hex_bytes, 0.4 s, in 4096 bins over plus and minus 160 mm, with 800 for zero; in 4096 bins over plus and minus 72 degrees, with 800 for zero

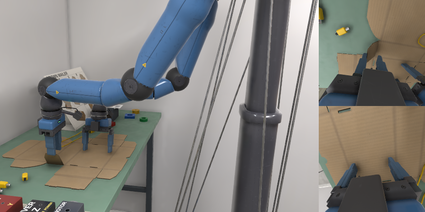R -239 462 1107, -3 99 -16, -99 0 15, 94. L -360 407 957, -3 100 8, 16 -8 98, 30. Base. Camera 478, 1 24 97, 100 -3 0

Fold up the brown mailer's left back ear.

800800800800800800000803A547BA76F8077FDAF0800800800
